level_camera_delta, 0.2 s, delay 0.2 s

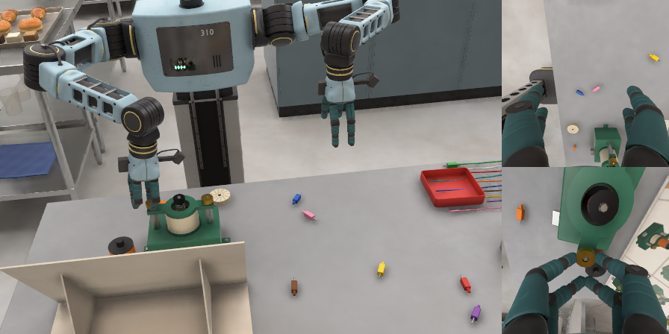R -291 733 933, -16 99 -6, 35 0 -94, 20, tips 19 -18 131, 19 19 131, -19 5 127, -19 -6 127. L 169 649 1085, 0 100 0, 8 0 -100, 112, tips 19 66 131, 19 -66 131, -19 -66 131, -19 66 131. Base. Camera 885, -3 57 82, 100 6 0

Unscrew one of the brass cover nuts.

R501500498500489500485t500516493i500477490m500489494r500511494 L500500500500500500500 B500500500
